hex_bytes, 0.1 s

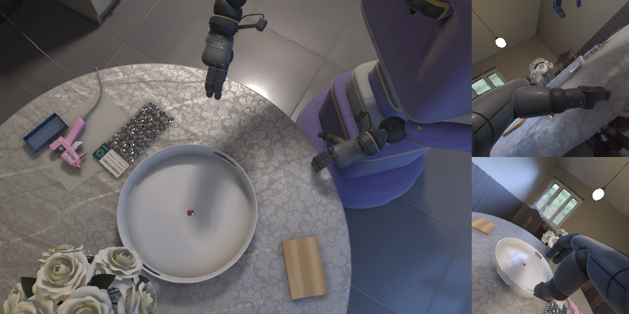R -37 855 441, -13 87 -47, -25 -49 -83, 50, tips 17 8 106, 26 73 106, 7 73 106. L 229 1052 308, -55 79 -27, 70 61 37, 34, tips 90 -3 75, 26 -53 106, 7 -53 106. Camera 1057, 0 95 30, 100 0 0

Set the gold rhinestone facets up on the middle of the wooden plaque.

8008008008008008006778008008008008008008008008008008008008008008008C87D6815829800800800800800800
